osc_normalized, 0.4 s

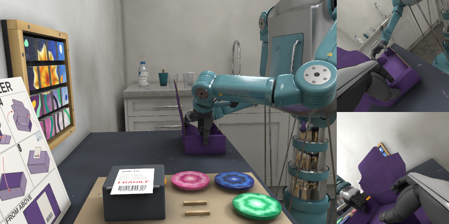R 413 -119 69, 14 98 -16, 99 -12 12, 61, tips 15 8 125, 21 84 125, 4 84 125. L 440 73 51, 1 -1 -100, 13 99 -1, 5, tips 15 -35 125, 15 -66 126, 6 -43 74. Base. Camera 690 958 322, -14 -97 -18, -99 15 -2

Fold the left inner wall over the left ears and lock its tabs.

[0.000, 0.000, 0.000, 0.000, 0.000, 0.000, -0.22, 0.000, 0.000, 0.000, 0.000, 0.000, 0.000, 0.000, 0.000, 0.000, 0.000, 0.000, 0.000, 0.000, 0.000, 0.000, 0.99, 0.006, -0.066, -0.024, 0.013, 0.081, -0.027, 0.001, 0.000, -0.027, 0.000, 0.000, 0.000]
